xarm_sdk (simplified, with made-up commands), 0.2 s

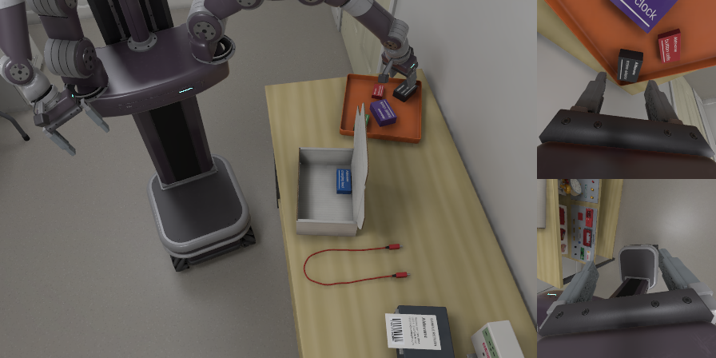R 270 -209 257, 28 32 -91, 12 -95 -30, 94. L 276 728 107, -9 38 -92, -94 -35 -5, 61. Base. Camera 1128 -5 1115, -54 17 -83, 36 93 -5
right.set_servo_cartesian([270.1, -209.1, 257.2, -161.9, -17.6, 1.4])
right.set_gripper_position(850)
left.set_servo_cartesian([275.6, 728.2, 106.8, -176.9, 22.6, -68.2])
left.set_gripper_position(549)
base.move(0.0, 0.0, 0.0)

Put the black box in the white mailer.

right.set_servo_cartesian([270.1, -209.1, 257.0, -161.9, -17.6, 1.4])
left.set_servo_cartesian([264.5, 758.4, 84.2, -179.5, 21.4, -65.5])
